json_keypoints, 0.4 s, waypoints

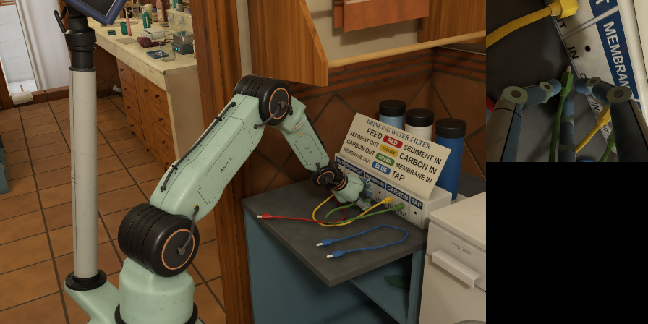R 701 22 746, 74 -9 -67, 22 -91 36, 20, tips 0 -17 147, 17 10 147, -15 8 147. Base. Camera -432 -716 1487, 60 69 -41, 73 -68 -7
{"arm": {"points": [612.7, 32.8, 826.0, 696.9, 40.0, 738.6, 705.5, 4.1, 752.8], "thumb": [0.0, -17.1, 146.9], "index": [17.0, 9.6, 146.8], "middle": [-14.7, 8.1, 147.1]}, "base": [0.0, 0.0, 0.000]}

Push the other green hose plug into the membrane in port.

{"arm": {"points": [612.8, 32.8, 826.1, 699.1, 31.2, 742.2, 703.4, 13.0, 749.4], "thumb": [0.0, -8.1, 146.9], "index": [17.0, 9.9, 146.9], "middle": [-6.7, 4.1, 147.1]}}
